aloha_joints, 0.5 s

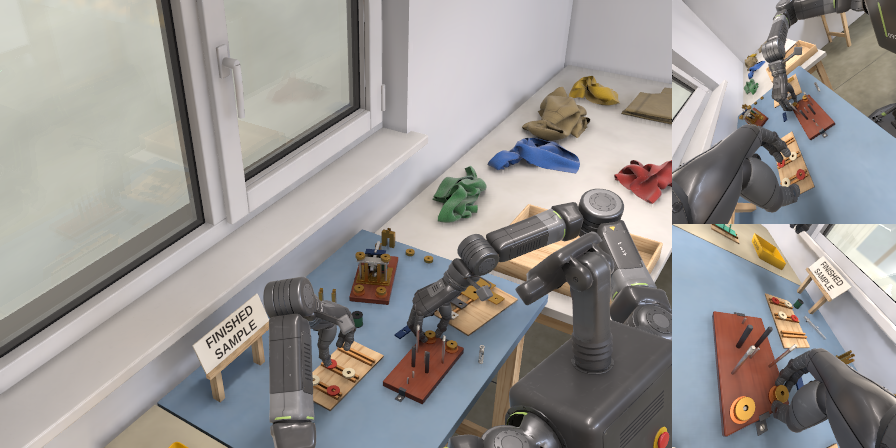R joints 120 41 -103 115 92 -48 17, 474 -49 34, 0 0 -100, 53 85 0, 18, tips 15 30 124, 24 63 125, 7 63 125, -9 40 58, -21 40 52. L joints 107 61 -58 97 119 -94 -28, 451 255 191, 0 0 -100, -25 97 0, 39, tips 15 -20 125, 24 -74 125, 7 -74 126, -10 -40 66, -22 -39 59. Torso joints 161. Base. Camera -361 931 1167, 64 -54 -54, -67 -75 -4
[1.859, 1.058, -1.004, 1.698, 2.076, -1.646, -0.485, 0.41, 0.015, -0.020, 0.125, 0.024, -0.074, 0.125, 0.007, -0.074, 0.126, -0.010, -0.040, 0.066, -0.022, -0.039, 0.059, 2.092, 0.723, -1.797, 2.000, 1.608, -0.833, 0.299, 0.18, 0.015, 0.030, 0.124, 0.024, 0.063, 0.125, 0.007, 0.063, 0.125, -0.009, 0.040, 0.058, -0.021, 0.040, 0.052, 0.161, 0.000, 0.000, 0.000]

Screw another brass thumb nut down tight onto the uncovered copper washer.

[1.866, 1.056, -1.002, 1.695, 2.077, -1.650, -0.482, 0.41, 0.015, -0.020, 0.125, 0.024, -0.074, 0.125, 0.007, -0.074, 0.126, -0.010, -0.040, 0.065, -0.022, -0.039, 0.060, 2.186, 0.530, -1.830, 2.127, 1.191, -1.292, 1.567, 0.02, 0.017, 0.044, 0.120, 0.023, 0.056, 0.123, 0.006, 0.057, 0.123, -0.010, 0.043, 0.056, -0.021, 0.041, 0.051, 0.159, 0.000, 0.000, 0.000]
